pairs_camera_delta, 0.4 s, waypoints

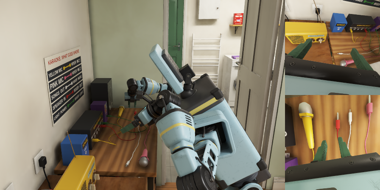R -79 81 1893, -3 73 68, 100 -2 7, 32. L -48 118 1033, -70 46 55, 42 -36 83, 110. Base. Camera 725, -1 -96 -29

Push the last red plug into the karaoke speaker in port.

R: position x=+18 y=+6 z=+27 rotation rx=+0.9 ry=+11.2 rz=+3.3 | L: position x=+0 y=+0 z=+0 | base forward=+0 left=+1 turn_left=+0.0
